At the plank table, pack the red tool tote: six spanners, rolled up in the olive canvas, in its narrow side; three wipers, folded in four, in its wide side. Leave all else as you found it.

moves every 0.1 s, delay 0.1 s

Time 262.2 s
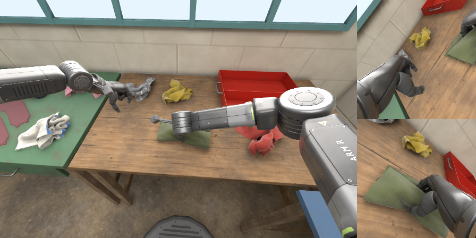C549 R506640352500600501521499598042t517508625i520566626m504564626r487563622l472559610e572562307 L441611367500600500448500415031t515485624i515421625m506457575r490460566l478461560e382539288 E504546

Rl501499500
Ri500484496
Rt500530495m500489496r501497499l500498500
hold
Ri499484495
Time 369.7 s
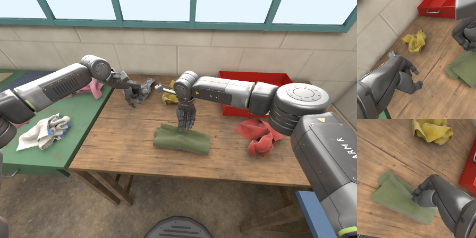C549 R503629351489586449518552584000t514540625i521551626m504550626r487547621l473549609e568560308 L453614374509598480448488415007t515469623i516437624m506456573r490459565l479461559e392563298 E504546

R501485492513500497500 L506509512493496498500t499504502i499496502m500500502r500500501l500500501
R500484490515500497500 L514511510492495498500t500497499i500502500m500500501
R501485489517500496500 L519512508492494499500t501486496i502512496m500500498r500500498l500500499
R501486489518500496500 L521512506493494499500t500499501i500501501m500500501r500500501l500500501
R500487488518500496500 L524511502493494499500t500498500i500502500m499500500r500499500l501500500e522502513
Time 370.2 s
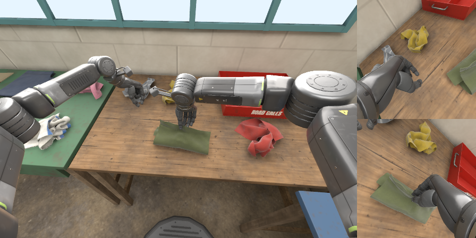C549 R503622349494596472520529594000t514540625i521551626m504550626r487547621l473549609e573552308 L456619380515594468454478414000t516463622i516442623m506456573r490460565l479461559e402566305 E504546

R499489487518500496500 L526510498493494498500t501491497i501509497m500500498r500499498l500500498
R500492487518500496500 L528508495494494498500t499503501i499498501m500500501r500500501l500500501
R499493486518500496500 L529509493494494498500t500498500i500502500m500500499r500501500l500500499
R499494486518500496500 L530508491494495499500t499506502i499495502m500500502r500501502l500500502
R500494487517500496500 L530508491493495499500t500501500i500499500
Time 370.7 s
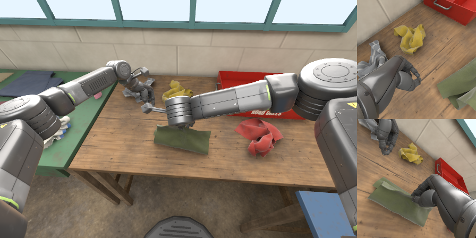C549 R503617344501600505521495598000t514540625i521551626m504550626r487547621l473549609e572546308 L470625379522588459463468413000t515461623i516444624m506457573r490460565l478461559e411568310 E504546

R500494488516500497500 L530509490494494499500t501495498i501505498m500500499r500499499l500500499
R500495489514500498500 L529509489495494499500t500500501i500499500m500500501r500499500l501500500
R500497492510500498500 L529508488496496499500t501494499i501505499m500500499r500500499l501500499e512503504
R500498494506500498500 L530508487497496499500t501487495i502512495m500500497r500500497l500500498e512502504
R501499497503500499500 L530509486498497500500t502483493i503517493l500500497e511503503
